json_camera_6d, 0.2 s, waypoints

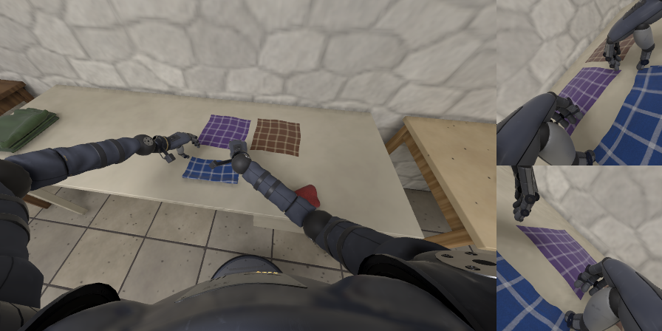R -66 -53 791, -6 26 96, -16 -96 25, 39, tips 15 20 124, 21 74 126, 4 75 125, -13 75 121, -28 77 109. L -260 -69 768, 15 39 91, -59 78 -23, 52, tips 15 -13 124, 21 -80 126, 4 -80 126, -13 -81 121, -28 -84 109. Base. Head -5 55. Camera 1453, 0 -57 -82
{"right": {"position": [-0.066, -0.053, 0.791], "rotation": [-0.985, 0.138, -0.100, -0.159, -0.956, 0.247], "gripper": 0.039, "thumb": [0.015, 0.020, 0.124], "index": [0.021, 0.074, 0.126], "middle": [0.004, 0.075, 0.125], "ring": [-0.013, 0.075, 0.121], "little": [-0.028, 0.077, 0.109]}, "left": {"position": [-0.260, -0.069, 0.768], "rotation": [0.797, 0.501, -0.339, -0.587, 0.775, -0.234], "gripper": 0.052, "thumb": [0.015, -0.013, 0.124], "index": [0.021, -0.080, 0.126], "middle": [0.004, -0.080, 0.126], "ring": [-0.013, -0.081, 0.121], "little": [-0.028, -0.084, 0.109]}, "base": [0.000, 0.000, 0.000], "head": [-0.087, 0.959]}

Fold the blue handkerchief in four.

{"right": {"position": [-0.065, -0.049, 0.802], "rotation": [-0.985, 0.142, -0.097, -0.161, -0.958, 0.239], "gripper": 0.039, "thumb": [0.015, 0.020, 0.124], "index": [0.021, 0.073, 0.126], "middle": [0.004, 0.074, 0.125], "ring": [-0.013, 0.074, 0.121], "little": [-0.028, 0.077, 0.109]}, "left": {"position": [-0.262, -0.068, 0.760], "rotation": [0.735, 0.562, -0.380, -0.662, 0.716, -0.221], "gripper": 0.060, "thumb": [0.015, -0.008, 0.124], "index": [0.021, -0.084, 0.126], "middle": [0.004, -0.084, 0.126], "ring": [-0.013, -0.086, 0.121], "little": [-0.027, -0.087, 0.109]}, "base": [0.000, 0.000, 0.000], "head": [-0.087, 0.959]}
